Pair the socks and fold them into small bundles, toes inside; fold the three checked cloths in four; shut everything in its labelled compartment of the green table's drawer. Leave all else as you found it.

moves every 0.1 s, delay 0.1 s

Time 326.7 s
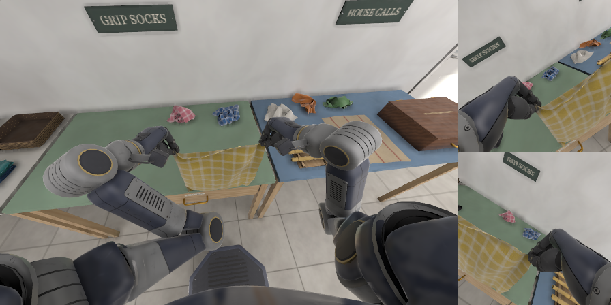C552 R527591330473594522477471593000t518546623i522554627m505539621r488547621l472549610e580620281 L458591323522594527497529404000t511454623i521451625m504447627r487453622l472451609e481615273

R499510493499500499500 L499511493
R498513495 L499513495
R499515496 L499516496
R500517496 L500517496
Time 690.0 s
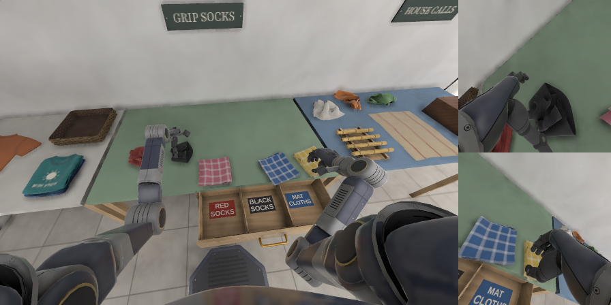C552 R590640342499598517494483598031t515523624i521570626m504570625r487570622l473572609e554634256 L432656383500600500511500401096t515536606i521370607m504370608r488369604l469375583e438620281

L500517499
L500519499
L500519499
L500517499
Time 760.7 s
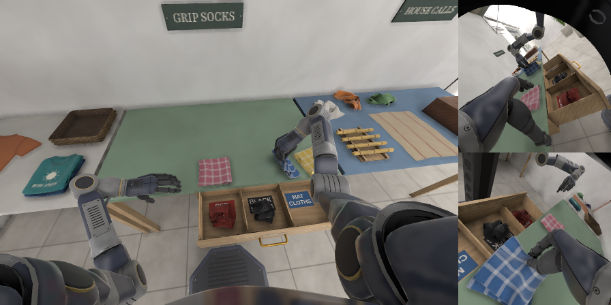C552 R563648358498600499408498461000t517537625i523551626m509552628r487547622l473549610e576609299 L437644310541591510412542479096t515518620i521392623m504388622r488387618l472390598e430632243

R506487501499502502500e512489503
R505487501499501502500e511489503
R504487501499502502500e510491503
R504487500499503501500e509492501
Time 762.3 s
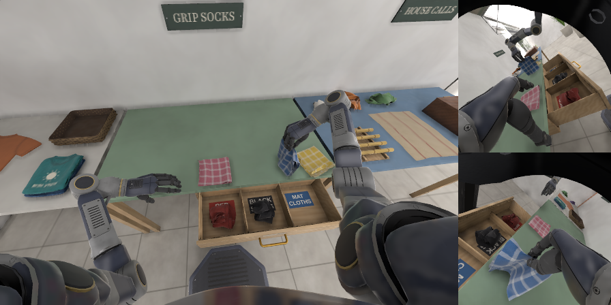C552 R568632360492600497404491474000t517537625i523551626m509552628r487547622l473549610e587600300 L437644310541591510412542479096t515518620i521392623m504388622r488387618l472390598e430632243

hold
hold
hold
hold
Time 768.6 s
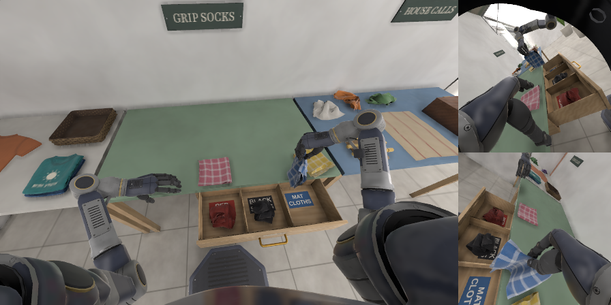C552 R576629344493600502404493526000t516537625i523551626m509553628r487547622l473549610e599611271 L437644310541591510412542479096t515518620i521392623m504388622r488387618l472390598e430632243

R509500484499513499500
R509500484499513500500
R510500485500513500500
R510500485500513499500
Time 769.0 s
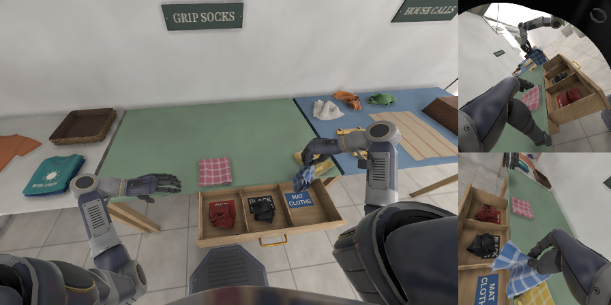C552 R580629337494600502411494545000t515537625i522551626m509553628r487547622l473549610e596616262 L437644310541591510412542479096t515518620i521392623m504388622r488387618l472390598e430632243

R510500485500513499500
R510500485500513500500
R510500485499513500500
R510500485499513499500
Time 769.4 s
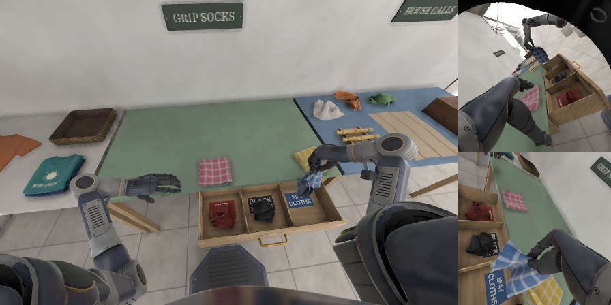C552 R585630331495600504422494562000t515537625i522550626m509553628r487547622l473549610e591621255 L437644310541591510412542479096t515518620i521392623m504388622r488387618l472390598e430632243

R509500486500513499500
R509501487500513500500
R509501488500513500500
R509501488500513500500
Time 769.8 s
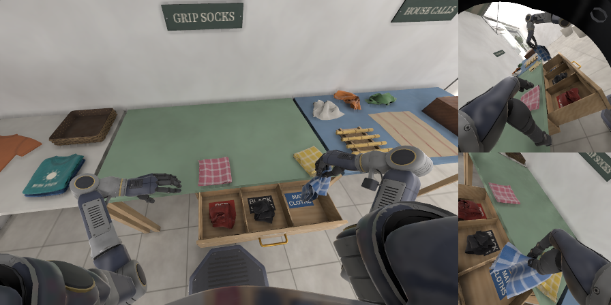C552 R589630325497600504436495576000t514537625i522550626m509553628r487547622l473549610e585625249 L437644310541591510412542479096t515518620i521392623m504388622r488387618l472390598e430632243

R509502489500513500500
R508503489499513500500e480509498
R508504489499513499500e476510502
R508505489500513499500e476509502
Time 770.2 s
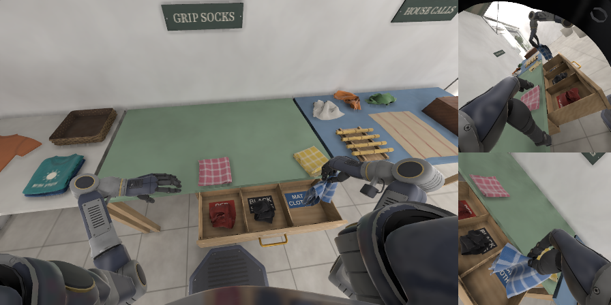C552 R593631320497600505453495588000t514537625i522550626m509553628r487547622l473549610e578628247 L437644310541591510412542479096t515518620i521392623m504388622r488387618l472390598e430632243

R508505490500513500500e477508502
R508506490500513500500e477507503
R508506490500513500500e478506503
R507506491500512500500e480504503
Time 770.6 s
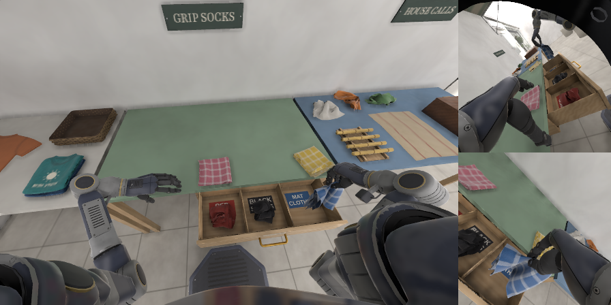C552 R597634316498600505471495596000t514537625i522550626m509553628r487547622l473549610e567632248 L437644310541591510412542479096t515518620i521392623m504388622r488387618l472390598e430632243

R506504493500510500500e485503502
R504503495499507499500e490502501
R502502497
R501500498500501500500
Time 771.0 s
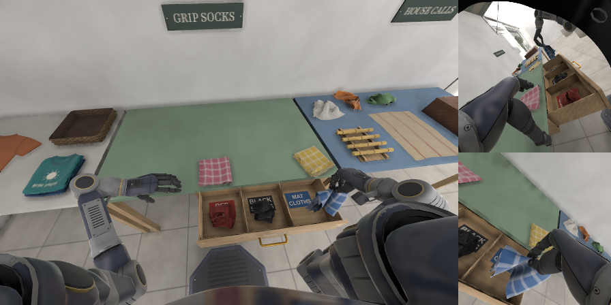C552 R600636313499600505486495599000t514538625i522550626m509553628r487547622l473549610e560633249 L437644310541591510412542479096t515518620i521392623m504388622r488387618l472390598e430632243

hold
hold
hold
hold
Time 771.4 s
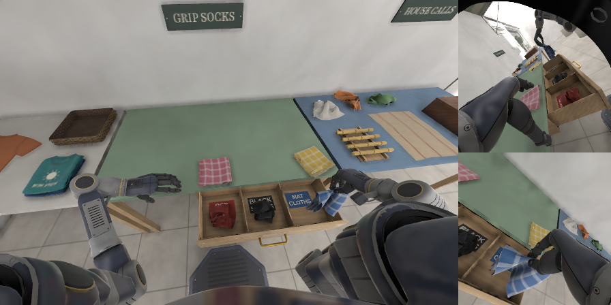C552 R600636313499600505487495599000t514538625i522550626m509553628r487547622l473549610e560633249 L437644310541591510412542479096t515518620i521392623m504388622r488387618l472390598e430632243

R499499500
hold
hold
hold
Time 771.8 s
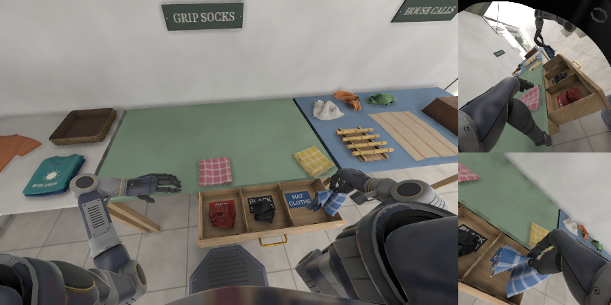C552 R600636313499600505487495599000t514538625i522550626m509553628r487547622l473549610e560633249 L437644310541591510412542479096t515518620i521392623m504388622r488387618l472390598e430632243

R500500499
hold
hold
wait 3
R500504499
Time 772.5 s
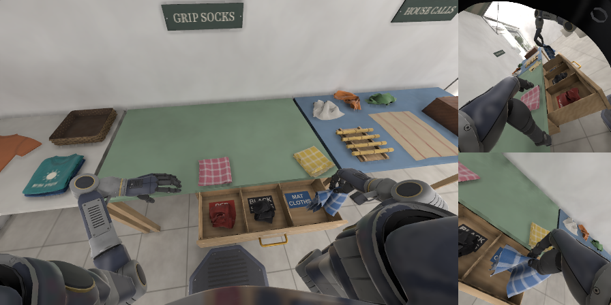C552 R600636313499600505487495599000t514538625i522550626m509553628r487547622l473549610e560633249 L437644310541591510412542479096t515518620i521392623m504388622r488387618l472390598e430632243

R500510499
R500515499500501500500
R500518499
R500519499
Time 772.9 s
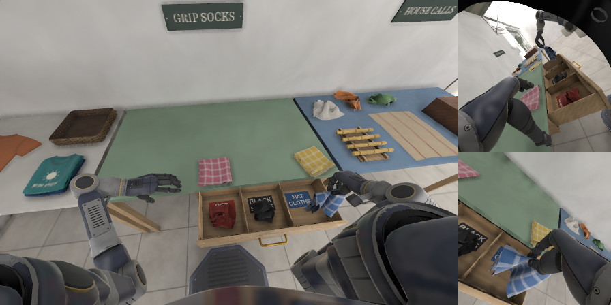C552 R600641313499600505488495599000t514538625i522550626m509553628r487547622l473549610e557634249 L437644310541591510412542479096t515518620i521392623m504388622r488387618l472390598e430632243

R500519499501501500500
R500519497
R500518496
R501518495
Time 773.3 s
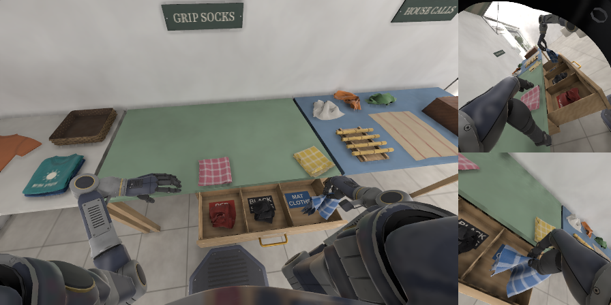C552 R600650313499600505489495599000t514538625i522550626m509553628r487547622l473549610e550634248 L437644310541591510412542479096t515518620i521392623m504388622r488387618l472390598e430632243

R501517494
R501517493
R500516493
R500515494
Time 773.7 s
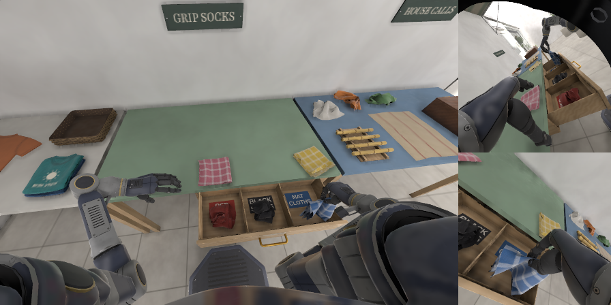C552 R600658311499600505489494599000t514538625i522550626m509553628r487547622l473549610e545634248 L437644310541591510412542479096t515518620i521392623m504388622r488387618l472390598e430632243

R501514496
R501514497
R500513498
R500511499
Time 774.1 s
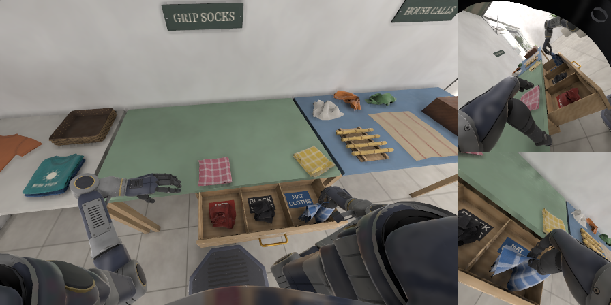C552 R600664309499600505489494599000t514538625i522550626m509553628r487547622l473549610e542634248 L437644310541591510412542479096t515518620i521392623m504388622r488387618l472390598e430632243

R500510501
R499510502
R499509503
R500508503
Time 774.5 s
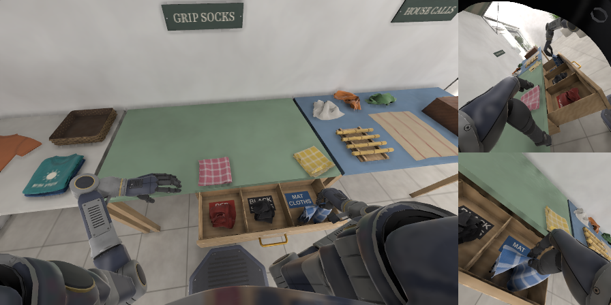C552 R600669310499600505489495599000t514538625i522550626m509553628r487547622l473549610e541634248 L437644310541591510412542479096t515518620i521392623m504388622r488387618l472390598e430632243

R500508504
R499507505501500500500
R499507506502500500500
R499507507
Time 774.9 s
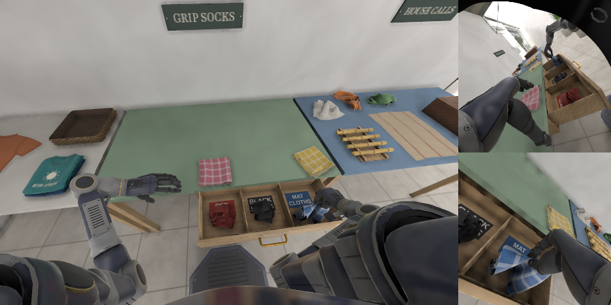C552 R600673312499600506489494599000t514538625i522550626m509553628r487547622l473549610e541634247 L437644310541591510412542479096t515518620i521392623m504388622r488387618l472390598e430632243

R499507507501500500500
R499507507501500500500
R499507507502500500500
R499507507
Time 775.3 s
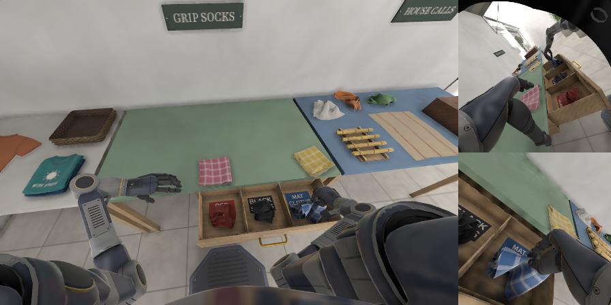C552 R599676316499600508489492599000t514538625i522550626m509553628r487547622l473549610e542634247 L437644310541591510412542479096t515518620i521392623m504388622r488387618l472390598e430632243

R500507507
R500507506501500500500
R499507506502500500500
R498508506502500500500
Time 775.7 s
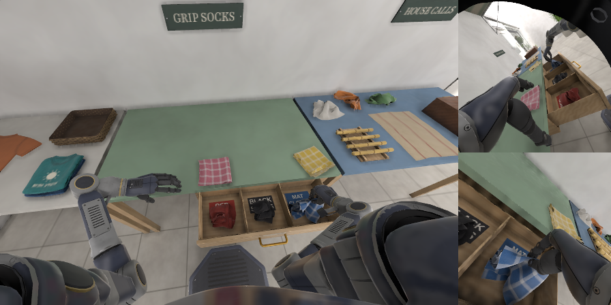C552 R599680319499600509489490599000t514538625i522550626m509553628r487547622l473549610e543634247 L437644310541591510412542479096t515518620i521392623m504388622r488387618l472390598e430632243

R499507506502500500500
R499507506
R499507506501500500500
R499507507502500500500
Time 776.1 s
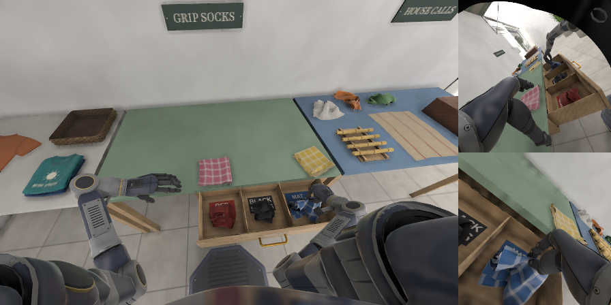C552 R598683322499599511488488599000t514538625i522550626m509553628r487547622l473549610e544634247 L437644310541591510412542479096t515518620i521392623m504388622r488387618l472390598e430632243

R500506506
R500505505
R499504503501500500500
hold
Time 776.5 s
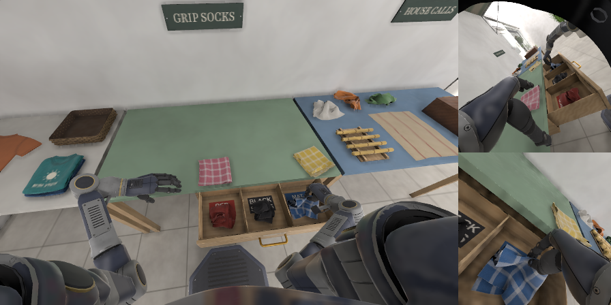C552 R598686325499599513488487598000t514538625i522550626m509553628r487547622l473549610e545634247 L437644310541591510412542479096t515518620i521392623m504388622r488387618l472390598e430632243

hold
hold
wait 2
R500501501
R500503503501500500500
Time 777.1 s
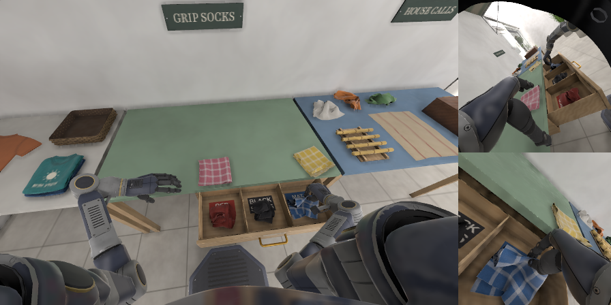C552 R598686326499599514488486598000t514538625i522550626m509553628r487547622l473549610e545634247 L437644310541591510412542479096t515518620i521392623m504388622r488387618l472390598e430632243

R499505505502500500500
R499506506503500501500
R499506506
R500507506502501500500
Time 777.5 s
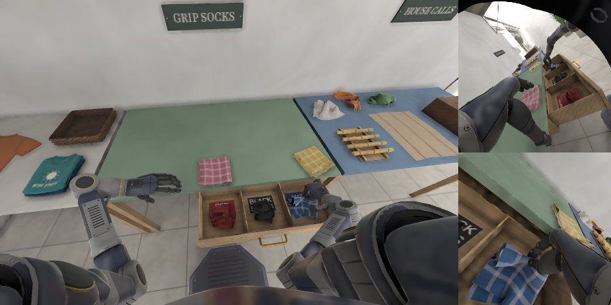C552 R598689328498599517488483598000t514538625i522550626m509553628r487547622l473549610e546634247 L437644310541591510412542479096t515518620i521392623m504388622r488387618l472390598e430632243

R500507507503501500500
R499506506503500500500
R499506506503500500500
R499506505503500500500
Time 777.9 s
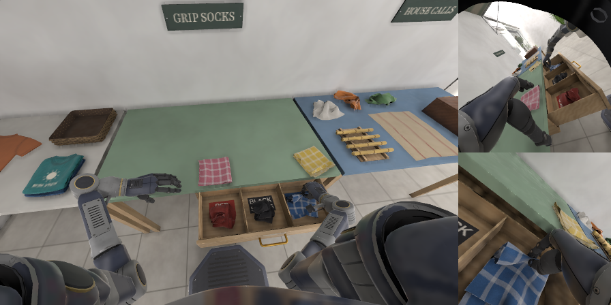C552 R598692332498598520489480597000t514538625i522550626m509553628r487547622l473549610e548634247 L437644310541591510412542479096t515518620i521392623m504388622r488387618l472390598e430632243

R499506505503500500500
R500506505503500500500
R500506505503500500500
R499506505503500500500
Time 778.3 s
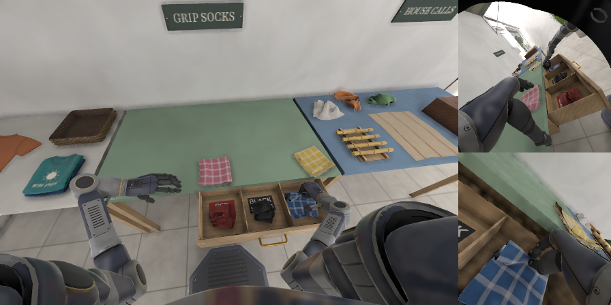C552 R597695334498597524489476596000t514538625i522550626m509553628r487547622l473549610e549634248 L437644310541591510412542479096t515518620i521392623m504388622r488387618l472390598e430632243

R499506505502500501500
R499506505502500501500
R499505504503500500500
R500505503503500500500
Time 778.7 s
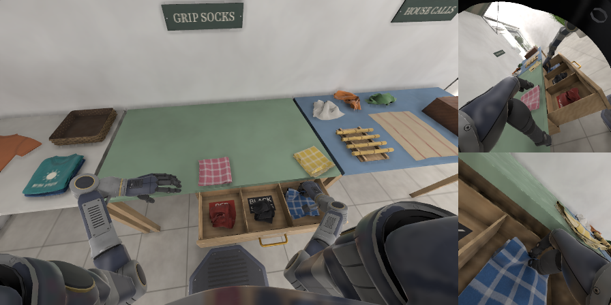C552 R597698337497596528489472595000t514538625i522550626m509553628r487547622l473549610e551634248 L437644310541591510412542479096t515518620i521392623m504388622r488387618l472390598e430632243

R500505503503500500500
R499505503
R499504503501500500500
R499504503501500500500
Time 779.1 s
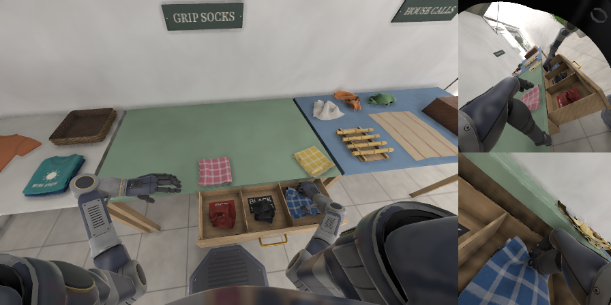C552 R597700339497595531489469595000t514538625i522550626m509553628r487547622l473549610e553634249 L437644310541591510412542479096t515518620i521392623m504388622r488387618l472390598e430632243

R500504502
R500504502501500500500
R500503502502500500500
R499504502
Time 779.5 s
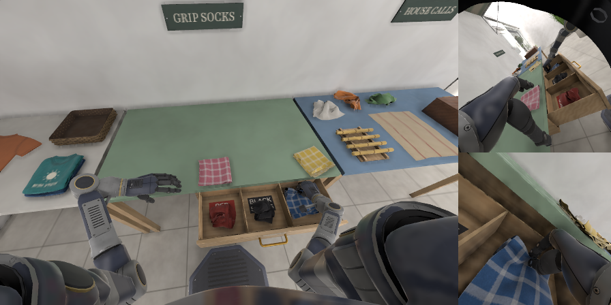C552 R597702340497595532489468594000t514538625i522550626m509553628r487547622l473549610e554634249 L437644310541591510412542479096t515518620i521392623m504388622r488387618l472390598e430632243

R499504501
R499504501501500501500
R500503501
hold
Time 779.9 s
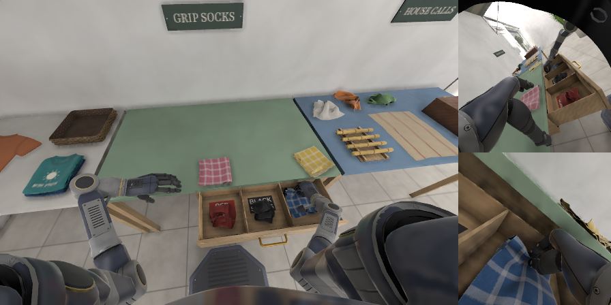C552 R596703341496594534489466593000t514538625i522550626m509553628r487547622l473549610e556634250 L437644310541591510412542479096t515518620i521392623m504388622r488387618l472390598e430632243

hold
R500502499t505534483i497483492
R500501498t504525489i498490495m495490494r500505500l499505500
R500500497t502505497i499506500m495502497r500510500l498512501
R501500497t502491500i499509499m497511498r500517500l499518501
R501499497t502487500i499515500m499512499r501512500l501515499
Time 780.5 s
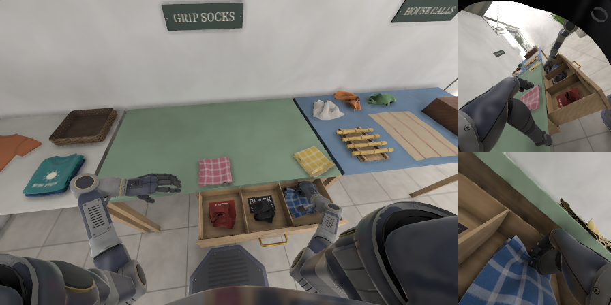C552 R596703341496594534489466594000t513539624i522553626m505554627r487552622l472554610e556634250 L437644310541591510412542479096t515518620i521392623m504388622r488387618l472390598e430632243

R500498497t501486501i499514500m500511499r500508499l501509499
R500497497t500494500i500507500r500505500
R500497498t500499500m500506499l500501500
Rr500502500
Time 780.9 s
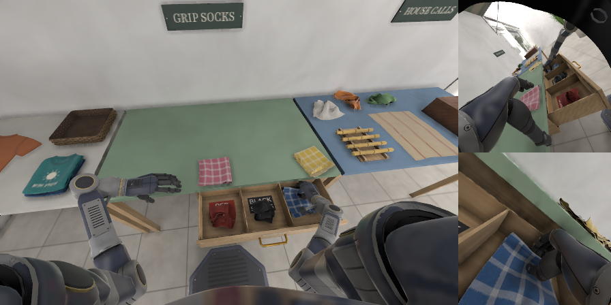C552 R597703340496594534490466593025t515526624i520568625m504565625r487565621l472569609e555634249 L437644310541591510412542479096t515518620i521392623m504388622r488387618l472390598e430632243

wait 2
Rm499503501
hold
R500498500
R500497500m500502501
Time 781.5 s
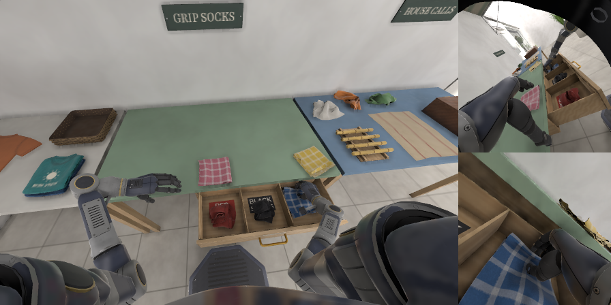C552 R597703340496594534489466593025t515527624i521567625m504568625r487567621l472569609e554634249 L437644310541591510412542479096t515518620i521392623m504388622r488387618l472390598e430632243

R500495500501500500500m500501501
R500494499
R501493499m500499500
R501492499m501498499
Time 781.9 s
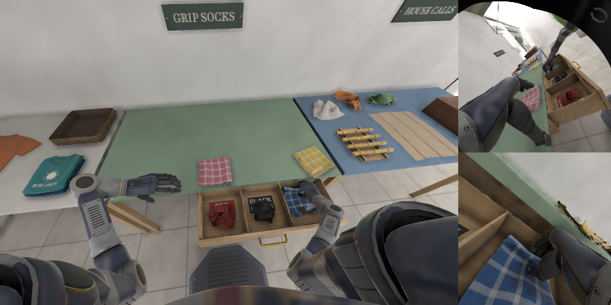C552 R597701340496594535489465593026t515527624i521567625m503569626r487567621l472569609e554634249 L437644310541591510412542479096t515518620i521392623m504388622r488387618l472390598e430632243

R500492498
R500491498501500500500m500498500
R500490498
R500488498
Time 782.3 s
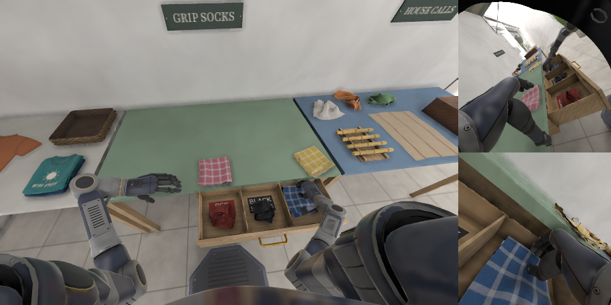C552 R596698339496594535490465593024t515527624i521567625m504565625r487567621l472569609e552634248 L437644310541591510412542479096t515518620i521392623m504388622r488387618l472390598e430632243

R501487497499500499500m500502500
R501486496m500504500
R501485495499499499500m500506501
R501485494498499500500
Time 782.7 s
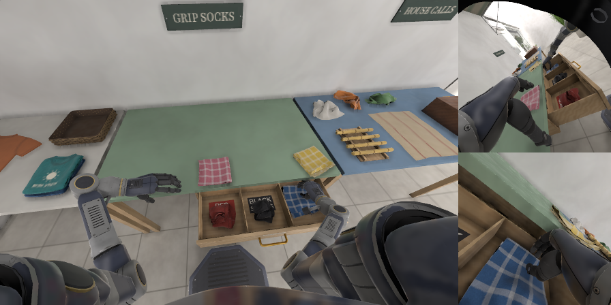C552 R597695336496594534490466593022t515527624i521567625m504562624r487567621l472569609e549634248 L437644310541591510412542479096t515518620i521392623m504388622r488387618l472390598e430632243

R501486494m500508502
R501489494m500509501
R500492497500500499500m500509501
Rm500508501
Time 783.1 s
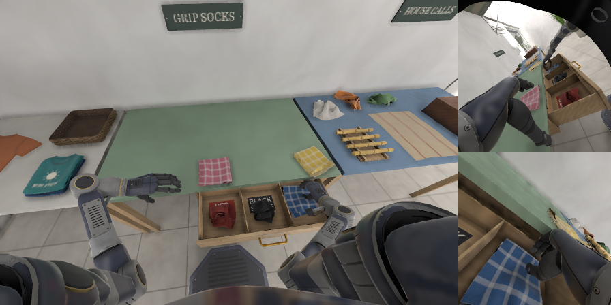C552 R597690334496594533489467594024t515527624i521567625m504566625r487567621l472569609e547634248 L437644310541591510412542479096t515518620i521392623m504388622r488387618l472390598e430632243

hold
hold
R500494497498499500500t500495500i500505500m500511500r500506500l500506500
R501489492497499500500m500512500
R502483488496500499500
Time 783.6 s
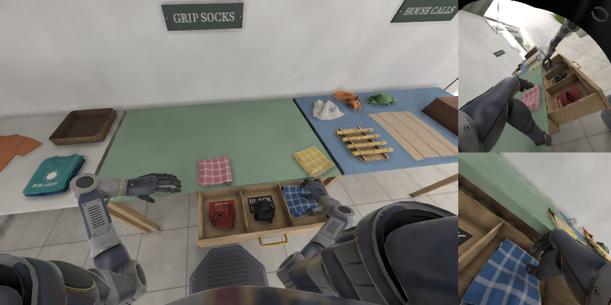C552 R597689333496595532489468594028t515526624i521568625m504571626r487568621l472570609e546634247 L437644310541591510412542479096t515518620i521392623m504388622r488387618l472390598e430632243

R501479486495500499500t500498500m500501500
R501477487495500500500m500495500
R501476489495500500500m500494500
R500474493495501500500m500495500
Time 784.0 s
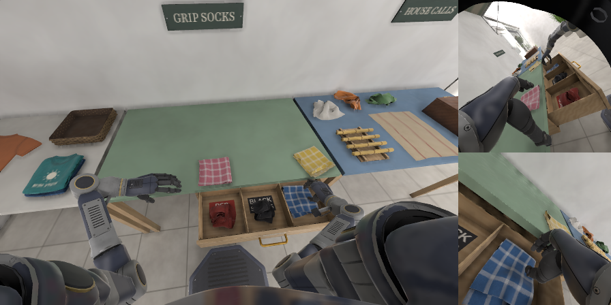C552 R598681327497597526489474596037t515522624i521572625m504577626r487573622l473574609e543634247 L437644310541591510412542479096t515518620i521392623m504388622r488387618l472390598e430632243

R497473498496502500500
R491470501496505500500
R484467503497507500500
R477467504497508500500
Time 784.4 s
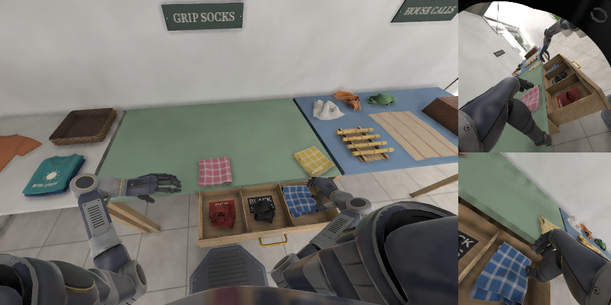C552 R596669326498598519493481598035t515522624i521572625m504572625r487573622l473575609e541634246 L437644310541591510412542479096t515518620i521392623m504388622r488387618l472390598e430632243

R471469505497508500500
R469474506497509500500e483496493
R469480507497510500500
R469486508498512501500
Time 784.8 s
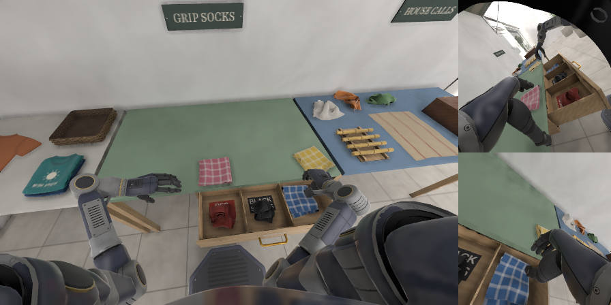C552 R585656328501599514506486599035t515522624i521572625m504572625r487573622l473575609e535632243 L437644310541591510412542479096t515518620i521392623m504388622r488387618l472390598e430632243

R467490510498514501500
R466491511497515501500
R464491512497515501500
R461492514498516501500e514504501
